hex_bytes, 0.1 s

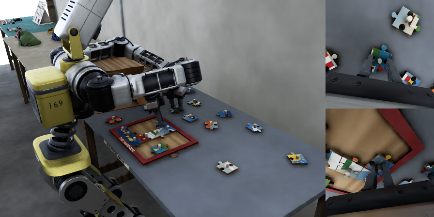R -37 655 1207, 26 97 -2, 7 0 100, 15. L 41 660 1362, 13 97 22, 86 0 -51, 34. Base. Camera 1486, -2 44 90, 100 4 0

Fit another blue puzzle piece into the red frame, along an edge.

800800800800800800BD47FF800804800800800F66800800800
